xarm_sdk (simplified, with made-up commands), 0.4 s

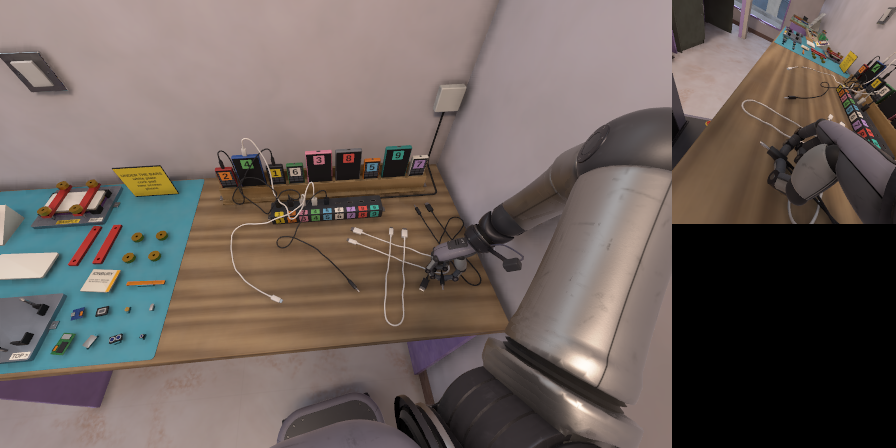R 328 -329 895, -36 12 -93, 49 87 -8, 0, tips 14 31 89, 16 47 91, 6 38 53, -8 36 47. Base. Head -15 53. Camera 122 -22 1482, 58 -15 -80, -26 -97 0
arm.set_servo_cartesian([327.7, -329.1, 895.1, -175.1, -21.5, 148.9])
arm.set_gripper_position(0)
arm.move_thumb(14.4, 30.8, 89.1)
arm.move_index(16.3, 46.6, 91.1)
arm.move_middle(5.5, 37.5, 52.9)
arm.move_ring(-8.3, 35.6, 47.4)
base.move(0.0, 0.0, 0.0)
head.move(-15.0, 53.0)

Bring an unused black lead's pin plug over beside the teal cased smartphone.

arm.set_servo_cartesian([354.8, -284.9, 913.8, -165.2, -36.2, 103.8])
arm.set_gripper_position(6)
arm.move_thumb(17.6, 46.7, 80.2)
arm.move_index(18.8, 31.6, 80.0)
arm.move_middle(5.5, 37.6, 52.8)
arm.move_ring(-8.3, 36.6, 46.4)
